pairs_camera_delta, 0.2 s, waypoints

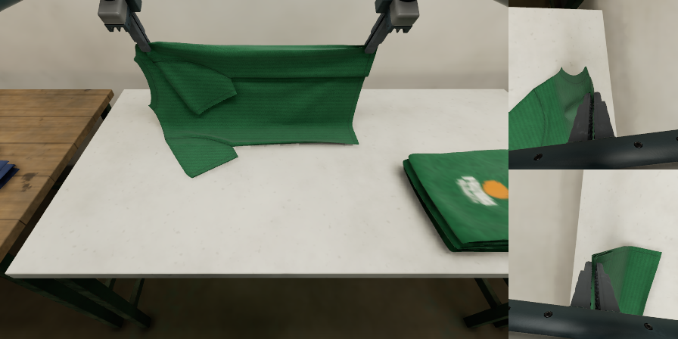R 322 -342 692, 0 23 97, -1 97 -23, 7. L -303 -345 693, 0 23 97, 0 -97 23, 4. Base. Head 0 48. Camera 559, 0 -67 -75

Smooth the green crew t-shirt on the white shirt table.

R: position x=+0 y=+13 z=-2 rotation rx=+0.4 ry=+0.0 rz=+0.0 grip=-1 | L: position x=+0 y=+13 z=-1 rotation rx=+0.4 ry=-0.4 rz=+0.3 grip=-4 | base forward=+0 left=+0 turn_left=+0.0
